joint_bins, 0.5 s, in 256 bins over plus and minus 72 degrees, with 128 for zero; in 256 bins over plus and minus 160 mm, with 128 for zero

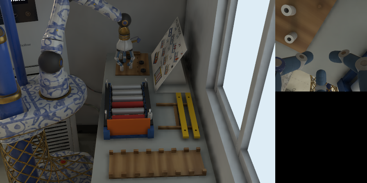R joints -50 35 -56 110 35 55 95, 483 53 102, -1 0 -100, -46 -89 1, 31, tips 0 -23 146, 20 11 146, -20 12 147. Torso joints 493. Base. Camera -302 -1437 1071, 41 71 -57, 87 -50 0

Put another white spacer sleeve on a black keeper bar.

124 138 136 119 134 128 140 55 128 128 128 128 128 128 128 128 128 128 128 128 128
